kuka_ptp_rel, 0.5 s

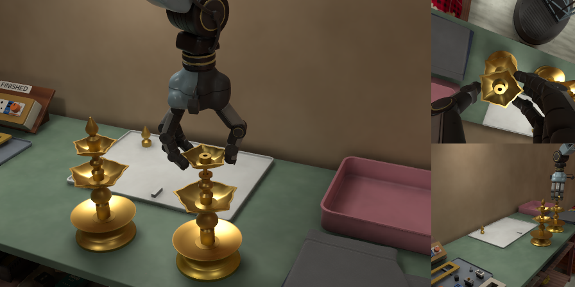R joints 1 16 1 115 0 49 -132, 614 8 267, 0 0 -100, -68 74 1, 85, tips 0 -56 176, 30 29 178, 0 52 178, -30 31 178. Torso joints 487. Base. Camera 47 -746 780, 55 69 -46, 78 -63 -2

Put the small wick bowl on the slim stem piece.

PTP_REL {A1 0.06, A2 0.77, A3 0.06, A4 0.58, A5 -0.05, A6 -1.35, A7 0.03}
GRIP(70.3)
